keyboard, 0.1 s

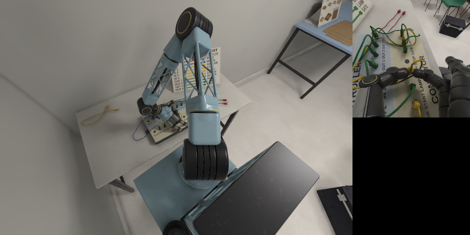R 18 882 563, 71 68 18, 29 -6 -96, 7, tips 0 -17 158, 30 94 177, 0 13 160, -30 94 176. Base. Head -37 58. Camera 970, 0 85 53, 100 0 0

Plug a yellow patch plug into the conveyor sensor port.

> e1 x7 middle 0 1 1
